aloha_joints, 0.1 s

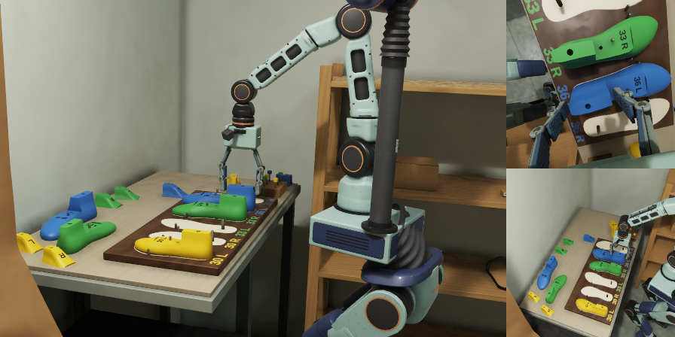R joints 14 4 35 126 -4 50 -86, 358 119 100, 1 0 -100, 94 34 1, 92. Torso joints 245. Base. Camera -554 1397 507, 55 -81 -22, -82 -57 3
[0.244, 0.070, 0.618, 2.204, -0.063, 0.872, -1.502, 0.66, 0.245, 0.000, 0.000, 0.000]

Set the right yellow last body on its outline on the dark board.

[0.249, 0.050, 0.617, 2.191, -0.045, 0.902, -1.520, 0.66, 0.245, 0.000, 0.000, 0.000]
